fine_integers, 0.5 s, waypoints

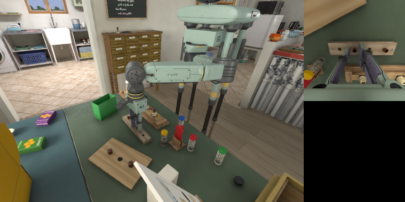R 772 64 44, 0 0 -100, -19 -98 0, 24. Camera 1077 440 472, -61 -58 -53, -70 72 1
77217,6393,4399,-31232,2955,-59,2354

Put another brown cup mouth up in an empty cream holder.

77166,6462,3677,-31216,3088,-49,754
